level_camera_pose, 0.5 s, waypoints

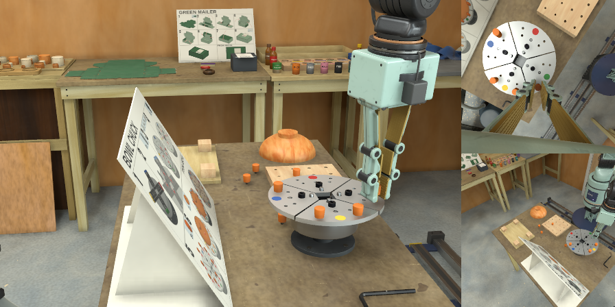R 256 381 890, -3 100 6, 88 0 48, 15. Base. Camera 507, 0 34 94, 100 1 0
R564595472497600506588500548015 B500500500

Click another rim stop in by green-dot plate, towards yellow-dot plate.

R564597472495599509588500548000
